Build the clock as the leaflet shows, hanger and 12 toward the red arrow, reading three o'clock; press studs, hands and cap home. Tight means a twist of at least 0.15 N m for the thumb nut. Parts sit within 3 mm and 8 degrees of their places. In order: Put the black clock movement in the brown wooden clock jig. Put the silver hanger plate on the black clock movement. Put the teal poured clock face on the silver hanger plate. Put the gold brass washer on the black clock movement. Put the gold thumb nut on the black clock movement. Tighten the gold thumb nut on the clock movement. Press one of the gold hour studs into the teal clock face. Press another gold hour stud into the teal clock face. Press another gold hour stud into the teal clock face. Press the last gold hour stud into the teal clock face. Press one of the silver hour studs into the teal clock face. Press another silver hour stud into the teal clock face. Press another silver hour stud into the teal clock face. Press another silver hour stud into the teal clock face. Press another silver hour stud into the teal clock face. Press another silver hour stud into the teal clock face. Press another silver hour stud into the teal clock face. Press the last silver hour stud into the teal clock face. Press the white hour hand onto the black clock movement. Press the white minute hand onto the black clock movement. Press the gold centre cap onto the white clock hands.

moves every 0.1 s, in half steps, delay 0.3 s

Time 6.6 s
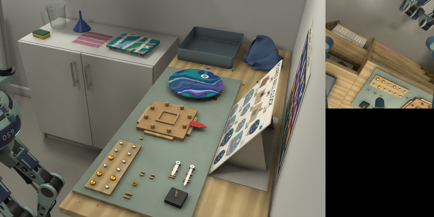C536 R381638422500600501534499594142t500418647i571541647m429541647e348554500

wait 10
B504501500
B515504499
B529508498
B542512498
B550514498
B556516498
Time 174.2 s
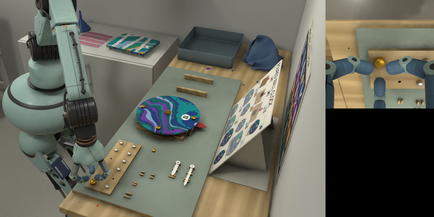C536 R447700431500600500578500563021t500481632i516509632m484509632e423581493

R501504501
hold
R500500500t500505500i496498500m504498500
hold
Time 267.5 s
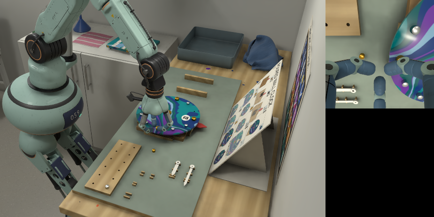C536 R491691477501600500578499563016t500484633i513508632m486508633e438573518

R444500415
R444500415
R444500415
R444500415
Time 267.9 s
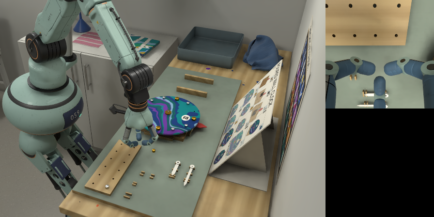C536 R479691458500600500578500563016t500484633i513508632m486508633e434575510

R445502416
R451504424
R455508434
R465512447
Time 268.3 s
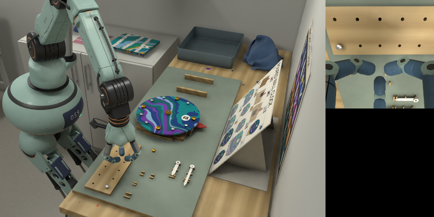C536 R468691442500600500578499563016t500484633i513508632m486508633e431577503

R477516464
R486518478499500501500
R493512490
R499504499
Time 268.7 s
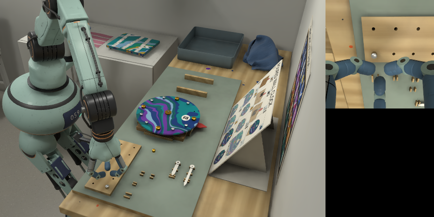C536 R459694428500600500578499563016t500484633i513508632m486508633e427583493

hold
hold
R503508500
R504516501
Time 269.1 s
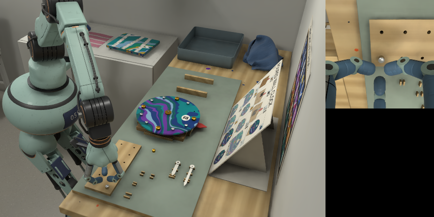C536 R458695427500600500578500563016t500484633i513508632m486508633e427584492

R504526501
R503530500
R501530501
R500526500
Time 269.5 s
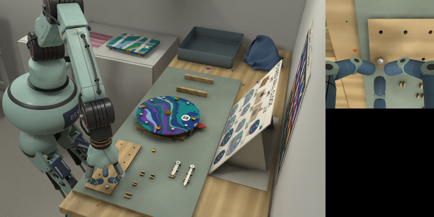C536 R458698427500600500578500563016t500484633i513508632m486508633e428586491

R500522500
R500516500
hold
hold
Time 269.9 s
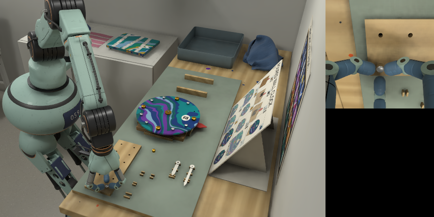C536 R458704427500600500578500563016t500484633i513508632m486508633e429588489

Rt500505500i496498501m505497500
hold
Rt500505500i496497500
Rt500500499i499499499m501499499
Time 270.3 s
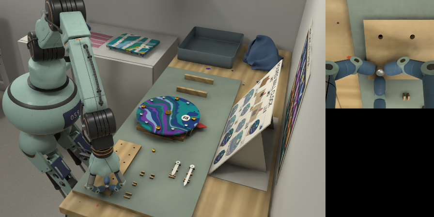C536 R458705427500600500578500563014t500485633i513508632m487508633e429589489

Rt500502498i497498497m503498497
Rt500504497i494497495m506497495
hold
hold
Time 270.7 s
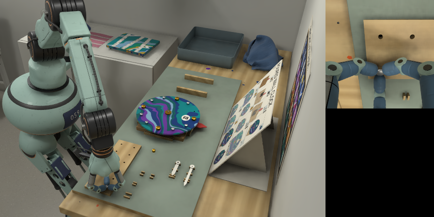C536 R458705427500600500578500563009t500488633i511506633m489506633e429589489

R500492500t500503498i495497497
R501480501m505497497
R503466503
R506456508
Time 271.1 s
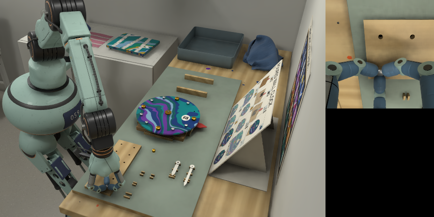C536 R458705427500600500578500563007t500489632i510506632m490506632e429589489

R519452524
R532454542
R548466560
R559480571
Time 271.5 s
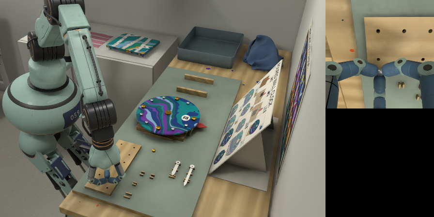C536 R460696429500600500578500563007t500489632i510506632m490506632e429584493

R563492578
R565498580
R565500580501500499500
R566500581
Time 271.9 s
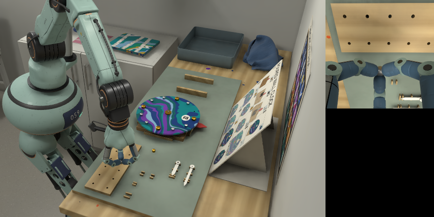C536 R472691444499600499578501563007t500489632i510506632m490506632e432578503

R565500582
R565500582
R565500582
R565500580
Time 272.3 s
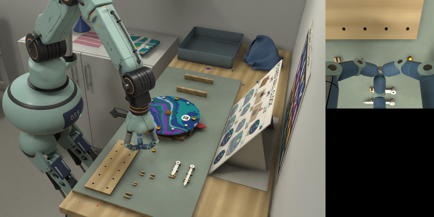C536 R487691462500600499578501563007t500489632i510506632m490506632e437576511

R565500580
R566500581
R568500582
R565502582
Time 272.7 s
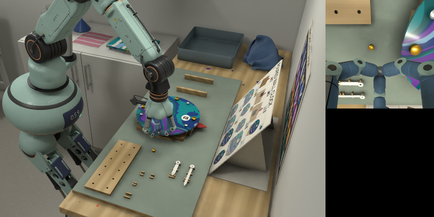C536 R501691479499600499578501563007t500489632i510506632m490506632e443576519

R563500581
R563500578
R561500575
R556502571
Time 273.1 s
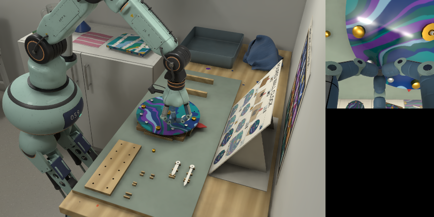C536 R514691495499600499578501563007t500489632i510506632m490506632e448578524

R549502561
R540504550
R530506538
R520508525501500499500
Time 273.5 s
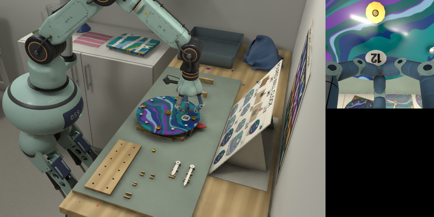C536 R527691511499600499578501563007t500489632i510506632m490506632e455582531

R510504513
hold
R500500500
hold
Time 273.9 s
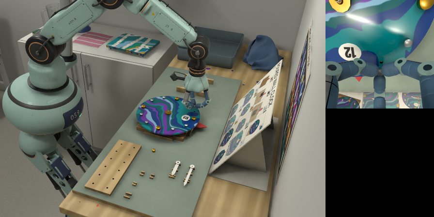C536 R533692519500600500578500563007t500489632i510506632m490506632e459586535

hold
R500502500
R499506499
R499510499
R501514499
R501516499
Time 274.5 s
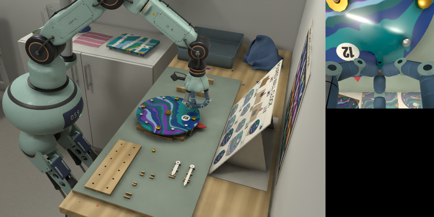C536 R533692519500600500578500563007t500489632i510506632m490505632e459586535

R500516500
R500514500
R500510500
R500506500
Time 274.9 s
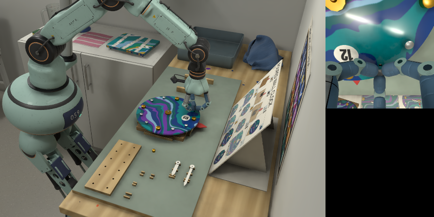C536 R533696518500600500578500563007t500489632i510506632m490506632e460588534

hold
hold
Rt500509494i487493490m512493491
Rt500516487i478488479m522488479
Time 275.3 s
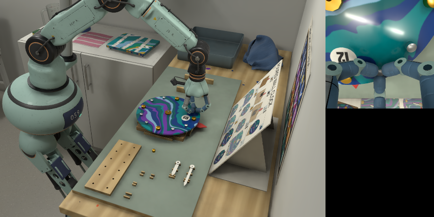C536 R533697518500600500578500563007t500489632i510506632m490506632e461588534

Rt500522480i472484468m528484468
Ri472484467
hold
hold
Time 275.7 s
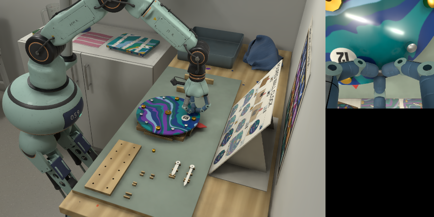C536 R533697518500600500578500563007t500489632i510506632m490506632e461588534

R499502501m528484467
R497502503
R496502501
R494504500
R494506500
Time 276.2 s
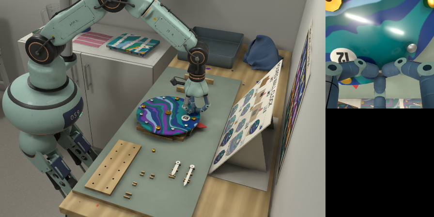C536 R533697518500600500578500563006t500490632i510506632m490506632e461588534

R494508500
R494510500
R494514500
R497518500
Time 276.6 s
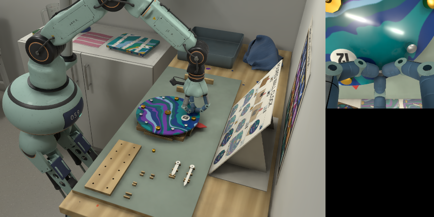C536 R532697519500600500578500563007t500490631i510507632m490506632e460588534

R497522500
R497524500
R496526499
hold
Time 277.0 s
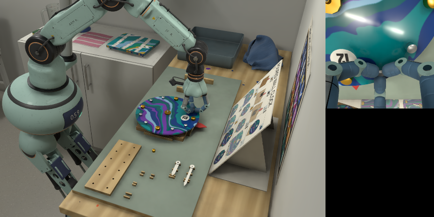C536 R532698519501600500578500563007t500490631i510507632m490506632e460588534

hold
R497518500
R500512500
R503508500
R504502501t500517486i477486477m523486477
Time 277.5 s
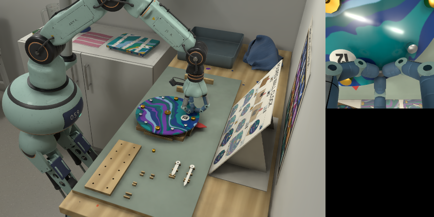C536 R532698519501600500578500563007t500490631i510507632m490506632e460588534

R504500501t500506496i490494494m509495494
R504498501t500499500i500501500m500501500
R503498500t500497500i502502500m497502500
Rt500497500i503502500
